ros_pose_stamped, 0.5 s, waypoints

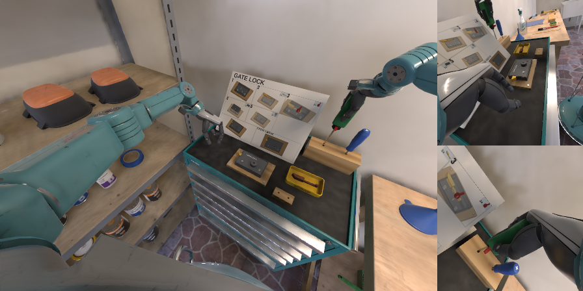R 660 -307 229, -1 -6 -100, 99 -12 0, 34, tips 30 21 124, 23 72 125, 6 67 125. L 538 155 94, -39 -16 -91, -37 93 0, 13, tips 15 -27 125, 16 -66 125, 6 -43 74. Base. Camera 108 21 543, 66 18 -73, 26 -97 0
right_pose: {position: {x: 0.6602, y: -0.3070, z: 0.2292}, orientation: {x: 0.750, y: 0.661, z: -0.024, w: 0.021}}
right_gripper: {position: 0.0338}
right_thumb: {thumb_x: 0.0296, thumb_y: 0.0209, thumb_z: 0.1237}
right_index: {index_x: 0.0226, index_y: 0.0722, index_z: 0.1254}
right_middle: {middle_x: 0.0058, middle_y: 0.0672, middle_z: 0.1248}
left_pose: {position: {x: 0.5384, y: 0.1553, z: 0.0939}, orientation: {x: 0.183, y: -0.959, z: 0.043, w: 0.211}}
left_gripper: {position: 0.0129}
left_thumb: {thumb_x: 0.0148, thumb_y: -0.0268, thumb_z: 0.1248}
left_index: {index_x: 0.0156, index_y: -0.0661, index_z: 0.1250}
left_middle: {middle_x: 0.0060, middle_y: -0.0433, middle_z: 0.0740}
base: {forward: 0.0000, left: 0.0000, turn_left: 0.000}

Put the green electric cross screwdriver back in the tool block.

right_pose: {position: {x: 0.6598, y: -0.3064, z: 0.2194}, orientation: {x: 0.751, y: 0.660, z: -0.023, w: 0.019}}
right_gripper: {position: 0.0190}
right_thumb: {thumb_x: 0.0265, thumb_y: 0.0459, thumb_z: 0.1167}
right_index: {index_x: 0.0217, index_y: 0.0571, index_z: 0.1215}
right_middle: {middle_x: 0.0062, middle_y: 0.0573, middle_z: 0.1203}
left_pose: {position: {x: 0.5382, y: 0.1555, z: 0.0940}, orientation: {x: 0.183, y: -0.959, z: 0.043, w: 0.211}}
left_thumb: {thumb_x: 0.0152, thumb_y: -0.0266, thumb_z: 0.1246}
left_index: {index_x: 0.0154, index_y: -0.0665, index_z: 0.1251}
left_middle: {middle_x: 0.0060, middle_y: -0.0433, middle_z: 0.0741}
base: {forward: -0.0002, left: 0.0000, turn_left: 0.000}
